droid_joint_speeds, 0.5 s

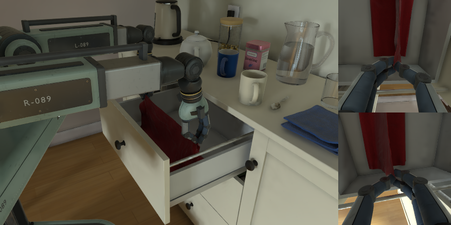R joints -31 87 116 0 -76 3, 548 124 749, 16 8 -98, 87 46 18, 0, tips 0 -7 146, 12 4 148, -12 2 147. L joints 41 86 25 3 -92 -13, 375 436 747, -4 -11 -99, -88 -46 8, 0, tips 0 7 146, 12 -4 148, -12 -4 148. Torso joints 511. Camera 436 -549 1225, 3 87 -50, 100 -4 0

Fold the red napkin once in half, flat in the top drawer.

[0.00, 0.13, 0.012, 0.02, -0.59, 0.00, 1.00, 0.000, 0.000, 0.000, 0.000, 0.000, 0.000, 0.000, 0.000, 0.000, -0.04, 0.12, -0.009, -0.15, -0.48, 0.04, 1.00, 0.000, 0.000, 0.000, 0.000, 0.000, 0.000, 0.000, 0.000, 0.000, 0.000]
